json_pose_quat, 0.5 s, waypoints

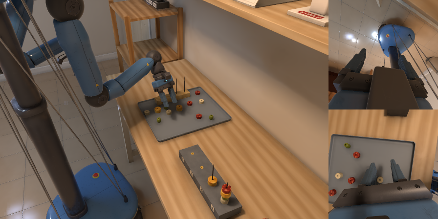R 428 -292 119, 2 -50 -86, -100 -3 0, 41. L 180 222 132, 0 0 -100, 0 -100 0, 94. Base. Camera -166 -1077 816, 46 65 -60, 80 -60 -4
{"right": {"position": [0.428, -0.292, 0.119], "rotation": [0.181, 0.694, -0.671, 0.187], "gripper": 0.041}, "left": {"position": [0.180, 0.222, 0.132], "rotation": [0.000, -1.000, 0.000, 0.000], "gripper": 0.094}, "base": [0.000, 0.000, 0.000]}

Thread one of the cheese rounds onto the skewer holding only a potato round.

{"right": {"position": [0.457, -0.232, 0.058], "rotation": [0.176, 0.697, -0.669, 0.187]}}
